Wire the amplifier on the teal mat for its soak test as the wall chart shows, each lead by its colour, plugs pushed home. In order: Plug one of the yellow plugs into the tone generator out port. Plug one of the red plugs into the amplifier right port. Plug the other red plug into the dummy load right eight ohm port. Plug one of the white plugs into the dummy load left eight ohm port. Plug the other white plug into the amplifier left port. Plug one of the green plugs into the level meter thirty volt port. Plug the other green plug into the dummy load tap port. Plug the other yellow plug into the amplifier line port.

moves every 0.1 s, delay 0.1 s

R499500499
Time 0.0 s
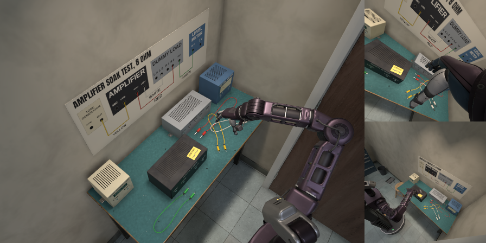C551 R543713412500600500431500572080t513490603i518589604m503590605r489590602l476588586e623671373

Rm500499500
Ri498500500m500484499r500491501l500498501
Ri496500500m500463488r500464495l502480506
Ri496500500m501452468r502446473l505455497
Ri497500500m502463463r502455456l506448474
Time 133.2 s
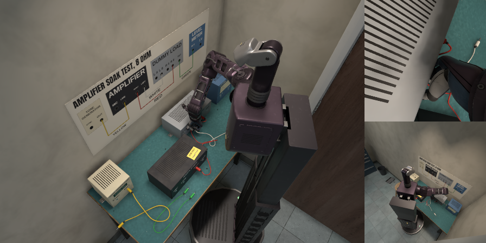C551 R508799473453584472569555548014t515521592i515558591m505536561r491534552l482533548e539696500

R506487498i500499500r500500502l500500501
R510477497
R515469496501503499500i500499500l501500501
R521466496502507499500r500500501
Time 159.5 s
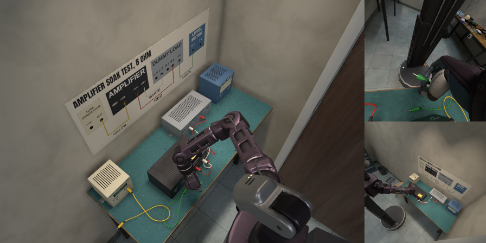C551 R514772374521596519529512405001t514528590i515547592m505537553r491536547l482535543e547690396

B506510477
B503505488
hold
hold
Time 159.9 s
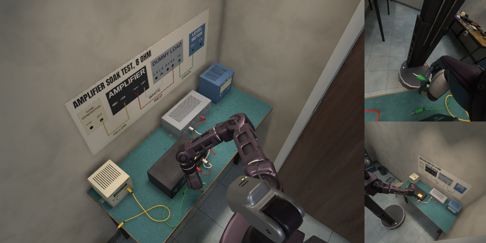C551 R516772374522596518523512404001t514528590i515547592m505537553r491536547l482535543e552690393

hold
hold
hold
R498497498501503499500
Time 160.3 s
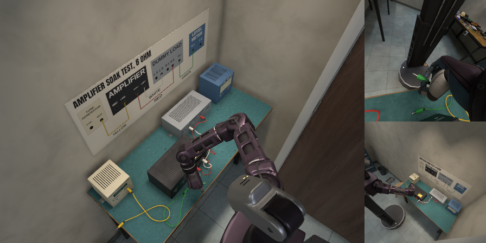C551 R517772374522596518524512404001t514528590i515547592m505537553r491536547l482535543e551690393

R497494498501507498500e498495501
R495490498502513496500e497491502
R493486498503517495500e498489503
R491483498503522494500
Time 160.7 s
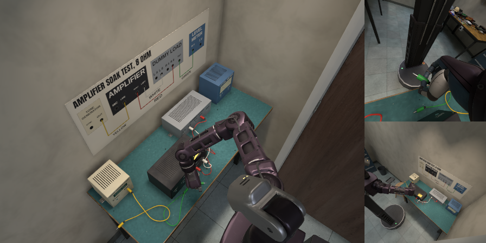C551 R515769373529594516509514401001t514528590i515547592m505537553r491536547l482535543e550687394

R490481499503524493500
R490481500502526492500
R490481500502525491500
R490481501501526491500
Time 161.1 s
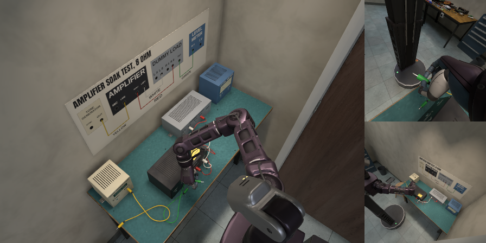C551 R511761373543590507477518405001t514528590i515547592m505537553r491536547l482535543e551684395

R489480501500526492500
R490480501499526492500
R491481501499525492500e505492501
R491481501498525492500e506492501
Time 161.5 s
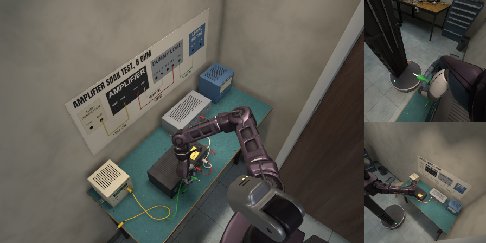C551 R508754373552585491450522416001t514528590i515547592m505537553r491536547l482535543e553683395

R491481501497525492500e508492501
R491481501496526493500e510494501
R491481502496526493500e510493501
R491481502495526493500
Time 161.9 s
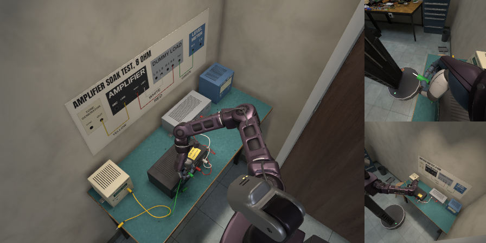C551 R504745374553577465424526441001t514528590i515547592m505537553r491536547l482535543e556679396

R492481501495525493500
R492480501494526494500
R492481501494526495500
R493481501493526496500
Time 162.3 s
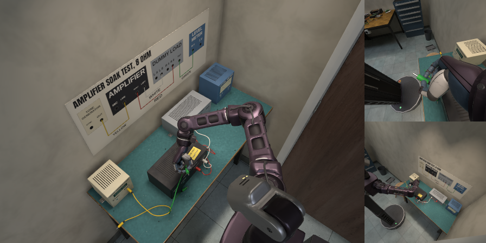C551 R501738374545570445411529465001t514528590i515547592m505537553r491536547l482535543e560677396

R493481501493525496500
R494481500492525497500
R493481500492526497500
R494481500492526498500
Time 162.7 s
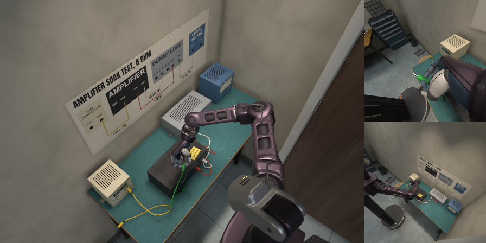C551 R497731374525562425405532495001t514528590i515547592m505537553r491536547l482535543e568675395

R493481500492526499500
R494481500492526500500
R494481500491526501500
R494481499491525501500
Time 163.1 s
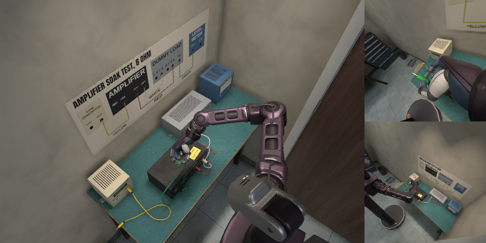C551 R493722374492551414411535529001t514528590i515547592m505537553r491536547l482535543e580673392

R494481499492525502500
R493481498493525503500
R493480498492526503500
R494478498493524503500
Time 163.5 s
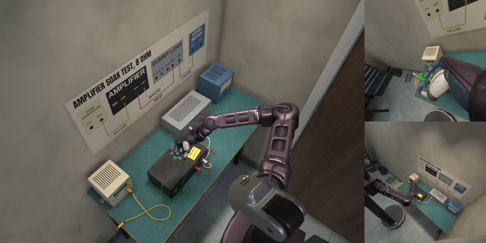C551 R490714374461541418425537554001t514528590i515547592m505537553r491536547l482535543e589672388

R495474498494521503500
R496467498495515503500
R497459498497510502500
R497452498498505501500
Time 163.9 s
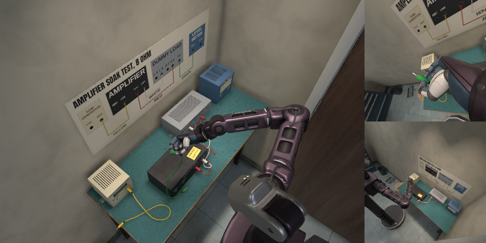C551 R488701375442534426437538568001t514528590i515547592m505537553r491536547l482535543e595670385

R498448498
R498446499
R499446499500500500500
R499445498
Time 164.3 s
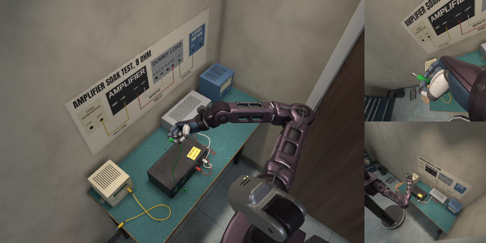C551 R488682375440533427438538568001t514528590i515547592m505537553r491536547l482535543e595669385

R499446498
R499450498
R498456498
R498467499
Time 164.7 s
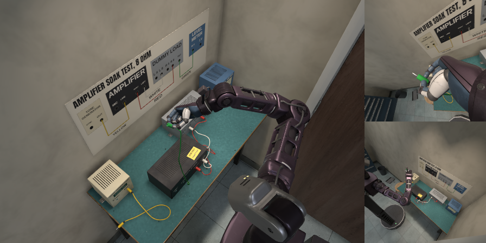C551 R488659374440533427438538569001t514528590i515547592m505537553r491536547l482535543e590666388

R499478499
R499489499
hold
hold
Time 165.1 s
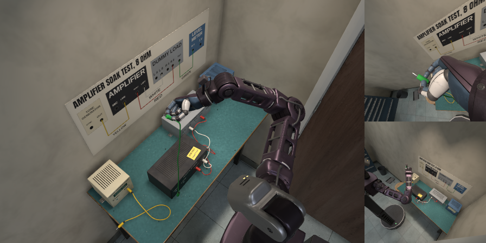C551 R487653375440533427438538568001t514528590i515547592m505537553r491536547l482535543e587665389

hold
hold
R500500498
R499500498
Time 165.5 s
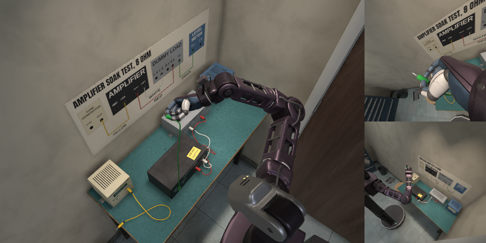C551 R487654375440533427438538568001t514528590i515547592m505537553r491536547l482535543e587665389

R499500498
hold
hold
hold
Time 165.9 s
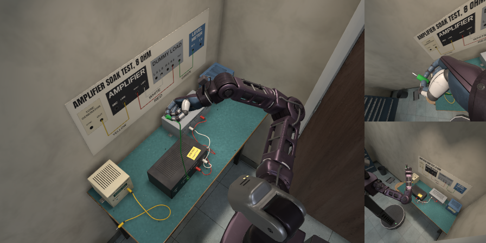C551 R487654374440533427438538568001t514528590i515547592m505537553r491536547l482535543e587665389

hold
hold
hold
hold
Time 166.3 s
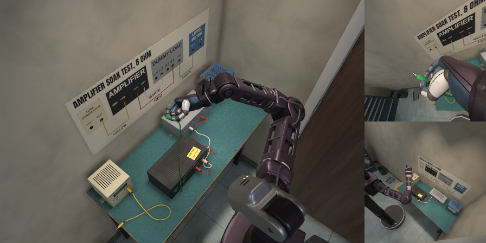C551 R487654374440533427438538568001t514528590i515547592m505537553r491536547l482535543e587665389

hold
hold
hold
hold
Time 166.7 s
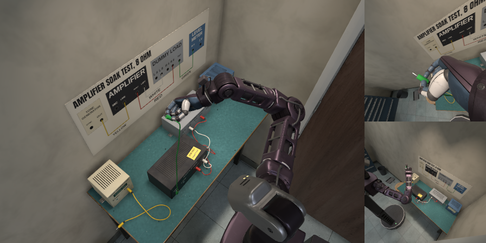C551 R487654374440533427438538568001t514528590i515547592m505537553r491536547l482535543e587665389

hold
hold
hold
hold
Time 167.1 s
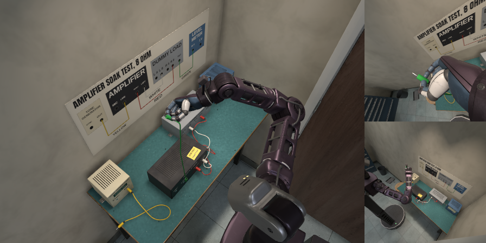C551 R487654374440533427438538568001t514528590i515547592m505537553r491536547l482535543e587665389

hold
hold
hold
hold
